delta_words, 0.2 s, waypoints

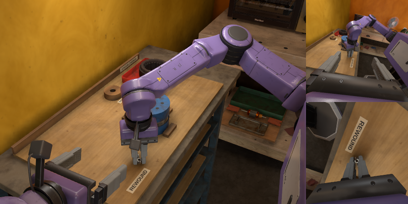R -29 654 645, 0 100 1, -99 0 -14, 13. L -98 461 435, 44 28 85, 89 -3 -45, 94. Camera 682, 1 58 81, 100 -2 0

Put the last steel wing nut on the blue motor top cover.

R up 25 away 4 ccw 1 close 13 L right 0
